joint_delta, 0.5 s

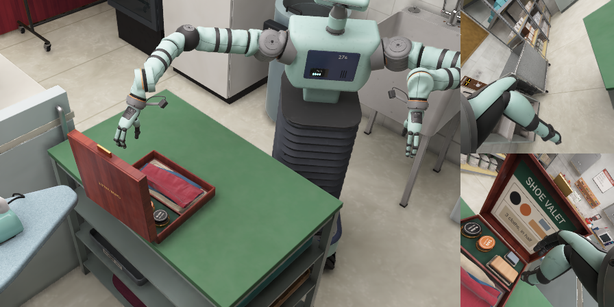R joints 57 98 -55 68 104 -62 42, 503 -666 1041, 0 -1 -100, 84 -55 1, 45, tips 13 10 105, 18 68 105, 3 68 106. L joints 76 84 -53 134 98 -96 100, 440 226 1060, -1 0 -100, -100 0 1, 81, tips 13 11 103, 18 -89 104, 3 -90 105. Torso joints 247. Base. Camera 1702 -297 2100, -74 -3 -67, -7 100 4

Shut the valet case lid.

R535500490635250443872489t500507500i500494500m500495500 L501499500499501500500499t500500500i500500500m500500500 B500500500
